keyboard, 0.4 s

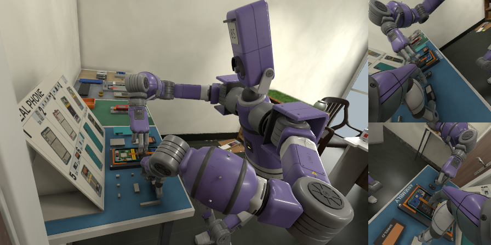R -101 400 613, -5 99 14, 34 15 -93, 72, tips 15 3 124, 24 90 125, 6 90 124, -10 40 66. L -20 434 439, -1 100 1, 41 2 -91, 29, tips 16 -17 107, 16 -77 108, 6 -43 74, -10 -40 66. Base. Camera 442, 7 42 90, 99 -17 0

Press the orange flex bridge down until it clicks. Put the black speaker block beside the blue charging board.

R> a1 f12 L> x6 thumb -1 1 0
